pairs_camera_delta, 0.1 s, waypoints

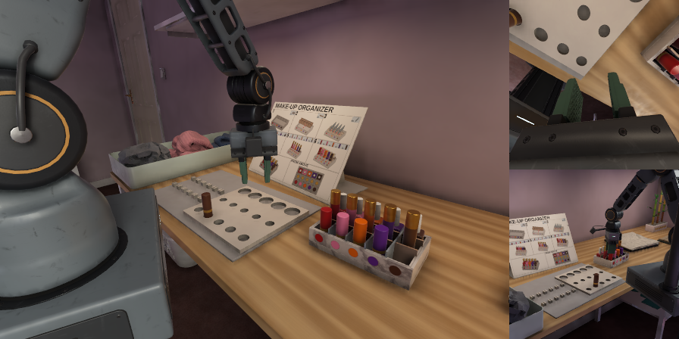R 3 13 572, 6 94 33, 100 -5 -2, 38. Base. Camera 358, -5 -94 -33

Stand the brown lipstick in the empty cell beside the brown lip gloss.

position x=-46 y=+0 z=+28 rotation rx=-0.1 ry=-0.2 rz=+0.6 | base forward=+0 left=+0 turn_left=+0.0
